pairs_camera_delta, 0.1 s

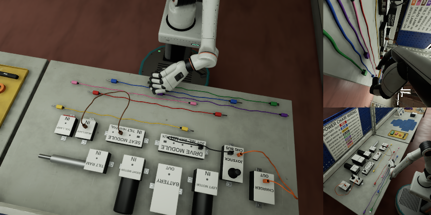R -44 -142 1009, -76 -15 63, -46 81 -35, 16, tips 24 40 155, 25 93 157, 9 62 105, -14 57 94, -30 55 84. Base. Camera 1790, 1 -37 -93

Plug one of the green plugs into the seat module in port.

position x=+2 y=-3 z=+8 rotation rx=+0.5 ry=+0.8 rz=+0.6 thumb thumb_x=-1 thumb_y=+0 thumb_z=+1 index index_x=+0 index_y=-1 index_z=+0 middle middle_x=+0 middle_y=+0 middle_z=-1 ring ring_x=+0 ring_y=+0 ring_z=-1 little little_x=+0 little_y=+0 little_z=+0 | base forward=+0 left=+0 turn_left=+0.0
